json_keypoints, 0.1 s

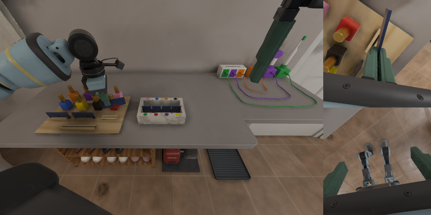R 423 -100 328, 0 0 -100, 0 -100 0, 110. L 488 366 103, 2 0 -100, -77 -64 -1, 3. Base. Camera 219 30 408, 69 27 -67, 36 -93 0
{"right": {"points": [422.6, -99.9, 448.2, 422.6, -35.0, 328.2, 422.6, -165.0, 328.2]}, "left": {"points": [485.5, 366.8, 223.2, 479.0, 358.9, 103.0, 496.5, 373.5, 103.3]}, "base": [0.0, 0.0, 0.000]}

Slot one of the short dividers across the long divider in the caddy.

{"right": {"points": [422.4, -99.7, 448.6, 422.3, -34.7, 328.6, 422.4, -164.7, 328.6]}, "left": {"points": [498.8, 334.0, 223.1, 496.0, 325.8, 103.0, 509.1, 340.9, 103.3]}, "base": [-0.1, 0.0, 0.000]}
